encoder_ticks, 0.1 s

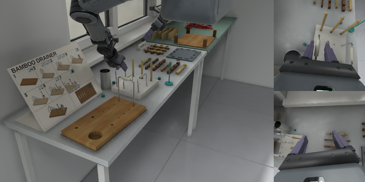R joints 54 95 -95 110 -10 -6 -97, 430 -499 1035, 63 13 -77, 21 -98 0, 84. L joints 71 -8 -124 59 -15 12 -107, 448 -217 924, -3 -65 -76, -100 5 0, 37. Torso joints 597. Base. Camera -256 928 1483, 42 -78 -46, -88 -47 0
2658,3134,972,3297,1937,1974,942,84,2851,1957,634,2719,1873,2181,834,37,597,0,0,2048

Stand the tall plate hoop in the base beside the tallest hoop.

2659,3134,972,3297,1937,1974,942,84,2851,1956,634,2719,1873,2181,835,3,597,0,0,2048
